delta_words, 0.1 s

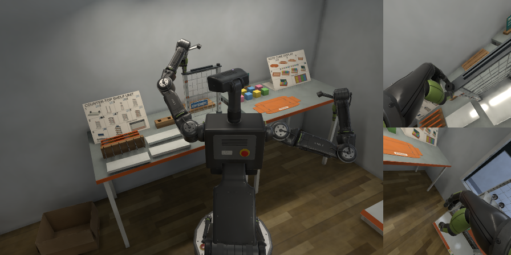R 763 792 1282, 5 100 6, 59 -8 80, 42, tips 15 18 124, 24 75 125, 6 75 125, -10 40 66, -21 39 59. L -94 603 1682, 0 100 0, 32 0 -95, 9, tips 16 -30 124, 15 -64 125, 6 -45 63, -11 -43 56, -22 -42 51. Base. Camera 1798, -4 53 85, 100 7 0

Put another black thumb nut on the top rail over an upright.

R right 0 tipaway 0t500499500i500500500m500501500r500500500l500500500 L right 1 down 1 close 9t501489497i502511497m500500501r500500500l501501501 B500500500
